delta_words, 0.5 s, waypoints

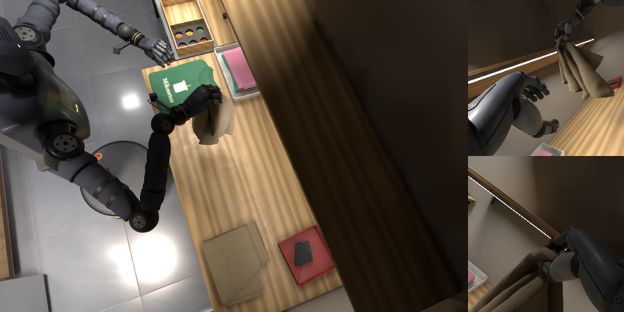R -12 865 514, 55 70 46, 54 -72 44, 0, tips 20 44 121, 22 63 127, 5 57 126, -13 51 121, -28 53 109. L -229 1045 771, 67 58 -46, -50 82 29, 50, tips 15 -14 124, 21 -79 125, 4 -79 125, -12 -80 122, -27 -82 110. Base. Camera 2136, 7 95 32, 100 -7 0

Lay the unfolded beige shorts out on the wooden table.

R left 8 up 4 ccw 10 close 1t501532480i497471487m500488494r500500500l500500500 L right 9 down 8 near 12 tipnear 10 tipleft 8 open 1t500501500i500499500m500499500r500501500l500499500 B500500500
